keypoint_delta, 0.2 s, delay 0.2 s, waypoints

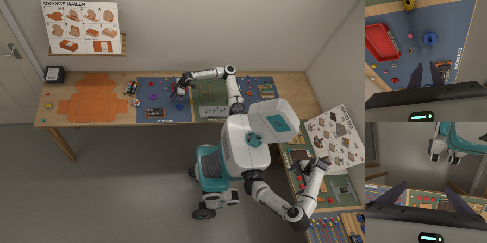R 766 1329 432, 0 100 0, -8 0 100, 128. L 68 1514 1092, -35 94 -2, 9 1 -100, 25. Base. Camera 2394, 8 86 51, 100 -10 0

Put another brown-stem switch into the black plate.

R500500500500501500500501500 L605500554502501499502501499 B501500500
